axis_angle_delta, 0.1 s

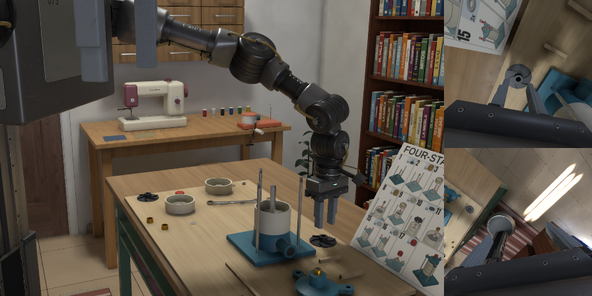R 426 -435 536, 0 0 -100, 0 -100 0, 110. L 623 330 69, 0 0 -100, -66 -75 0, 36. Base. Camera 622 -880 579, -21 94 -26, 98 22 0

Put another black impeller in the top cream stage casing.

right position: 0.0 0.0 0.0
left position: 0.0 0.0 -0.4; rotation: 0.12 -0.91 0.39 0.3
base: 0.0 0.0 0.0
